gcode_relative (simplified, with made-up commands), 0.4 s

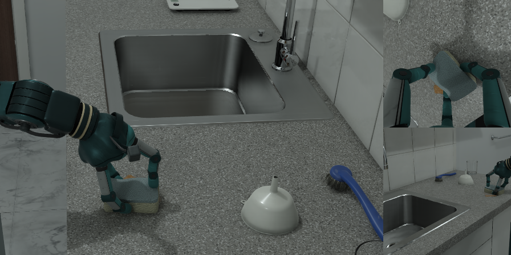R 273 414 27, -1 41 -91, 3 -91 -41, 60, tips 0 -37 152, 33 19 153, -34 20 153. Camera 1184 327 705, -84 17 -51, 17 98 5

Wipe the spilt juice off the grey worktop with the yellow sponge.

G91 G1 X-26.4 Y-16.8 Z0.4 A0.0 B0.0 C0.0 S45.2
